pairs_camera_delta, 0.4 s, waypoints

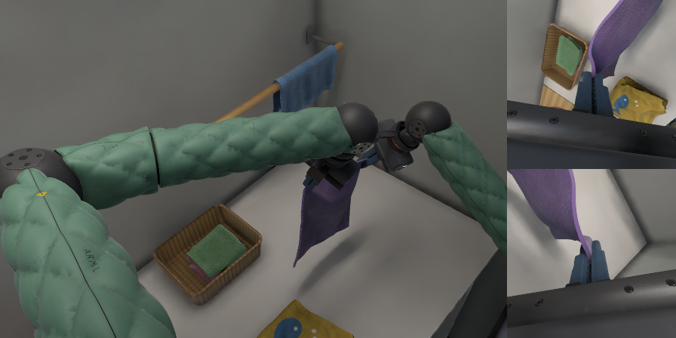R 270 -17 1059, -42 38 82, -33 -91 25, 3. L 122 28 920, -23 47 85, 76 63 -15, 3. Base. Camera 1037, -10 -71 -70

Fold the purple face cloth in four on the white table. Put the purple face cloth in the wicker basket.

R: position x=+23 y=+1 z=-13 rotation rx=+4.7 ry=+0.6 rz=-10.5 grip=-3 | L: position x=+16 y=+37 z=+7 rotation rx=+2.2 ry=+0.8 rz=+5.5
